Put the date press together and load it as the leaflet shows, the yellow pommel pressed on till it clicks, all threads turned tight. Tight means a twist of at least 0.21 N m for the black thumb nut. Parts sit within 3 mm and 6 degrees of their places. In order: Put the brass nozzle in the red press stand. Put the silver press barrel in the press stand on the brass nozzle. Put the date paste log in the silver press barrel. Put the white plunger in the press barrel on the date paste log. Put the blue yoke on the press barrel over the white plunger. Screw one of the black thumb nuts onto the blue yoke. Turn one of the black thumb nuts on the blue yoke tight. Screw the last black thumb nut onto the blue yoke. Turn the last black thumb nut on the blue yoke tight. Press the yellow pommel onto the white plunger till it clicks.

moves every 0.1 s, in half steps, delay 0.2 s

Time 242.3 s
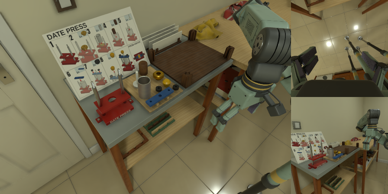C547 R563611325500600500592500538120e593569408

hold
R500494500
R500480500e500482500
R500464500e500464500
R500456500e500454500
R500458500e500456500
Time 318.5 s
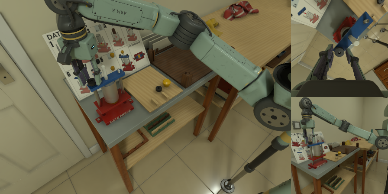C547 R452592355500600500600500497037e531568381

R501500502500386500500
R500500500500386500500
R499500498500384500500e503490496
R500500500500384500500
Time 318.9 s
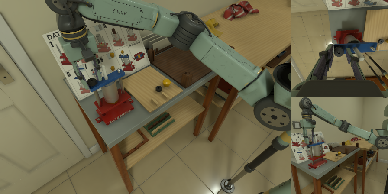C547 R452592355500600500570500571037e530569382

R501498502500386500500
R500500500500392500500
R499502498500432500500
R500500500501474502500
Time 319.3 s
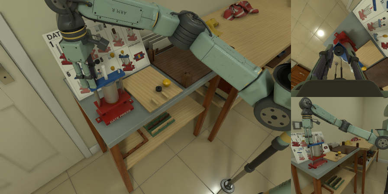C547 R452592355500600500496500600037e530568381

hold
hold
R500500500500502500463
R500500500500512500500
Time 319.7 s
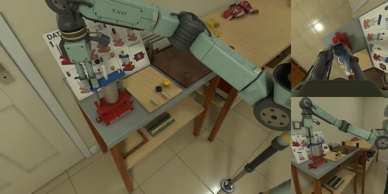C547 R452592355499600500484500599037e530569382

R500500500500550500500
R500500500500590500500
R499500503499612498500
R499500503499616498500
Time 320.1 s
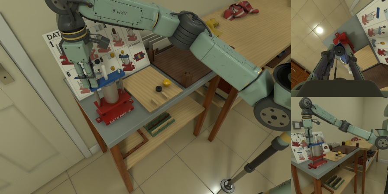C547 R452592355499600500517500598028e531568382

R499500503500614500500
R499500503503616501500
R499500503502616499500
R499500503500616500500
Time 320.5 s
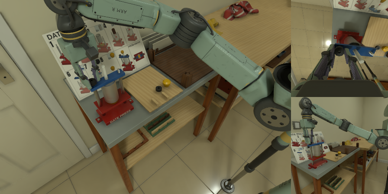C547 R452592355500600500584500554028e531566381

R499500503500614500500
R500500504502616499500
R500500504502612499500
R500500504502616499500
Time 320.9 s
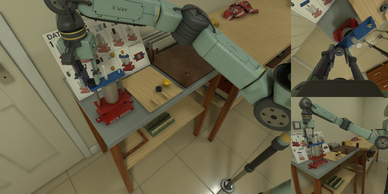C547 R452592355500600499596500473028e533563381

R500500504502616499500
R502500504502614499500e510476493
R502500504502614499500
R502500504502614499500
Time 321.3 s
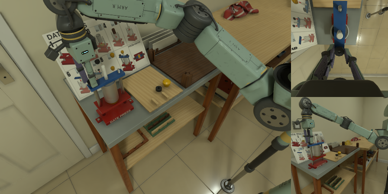C547 R452592355500600500544500410028e534559380

R502500504502616499500e505492497
R502500504500614500500e498500501
R502500504500616500500
R502498504500614500500e500498500
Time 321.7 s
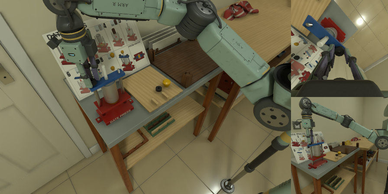C547 R452592355500600500464500407028e535557379

R504498503500616500500e496502502
R504498503500616500500
R504498503499616498500e500502500
R504498503499616498500
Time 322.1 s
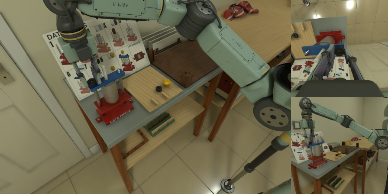C547 R452592355499600500407499464028e535557379

R503498501500616500500
R503498501502616499500
R503498501502614499500
R501498502500608500500
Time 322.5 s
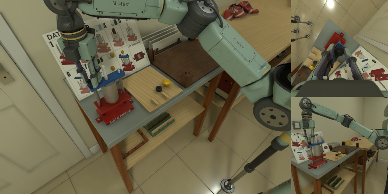C547 R452592355499600500411500545028e536555378

R501498502500570500500
R501498502500526500500
hold
hold
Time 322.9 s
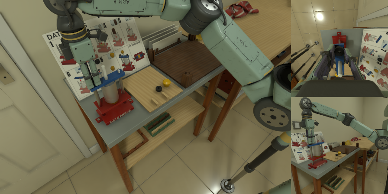C547 R452592355500600500444500583028e537552377

R501498502500498500510
R501498502500488500509
R500498500499452498500
R499500498499412498500
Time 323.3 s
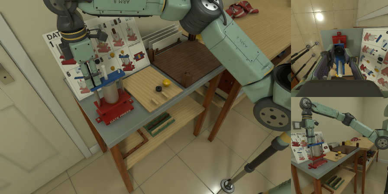C547 R452592356499600500442499581034e538552377

R499502498500392500500
R502500499500390500500
R500500500500388500500
R500500500500388500500
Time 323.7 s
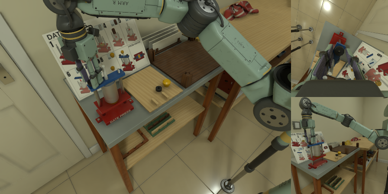C547 R452592355500600500403500525037e536556378

R500502500500388500500
R500500500501388502500
R500500500500388500500
R500500500500390500500
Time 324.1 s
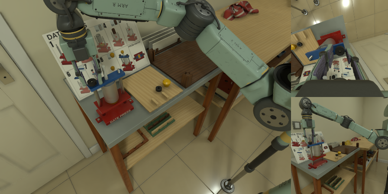C547 R452592355500600500416500446037e534559380

R499500498500388500500
R500500500500388500500
R500500500500388500500
R500502500500388500500
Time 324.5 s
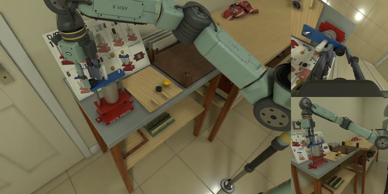C547 R452592355500600500480500402037e533562380

R500500500500388500500
R500500500500386500500
R500500500500390500500
R500500500500390500500
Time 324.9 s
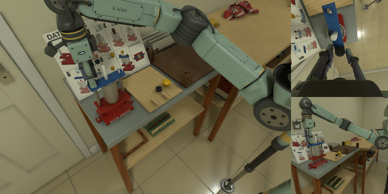C547 R452592355500600500559500419037e532565381

R500500500500390500500
R500500500500386500500
R500500500500388500500
R500500500500388500500e500498500
